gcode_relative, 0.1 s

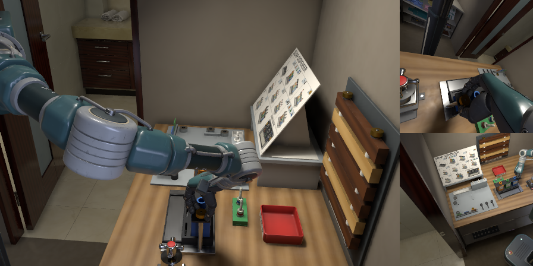R 452 -355 142, 0 0 -100, -31 95 0, 29, tips 15 25 124, 25 70 125, 6 69 125, -10 40 63, -21 40 57. Base. Camera 125 -987 750, 40 79 -47, 90 -44 2

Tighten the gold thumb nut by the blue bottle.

G91 G1 X0.1 Y0.7 Z-0.5 A0.1 B0.1 C11.7 S33.6
M100 (ring) 0.0 0.0 1.0
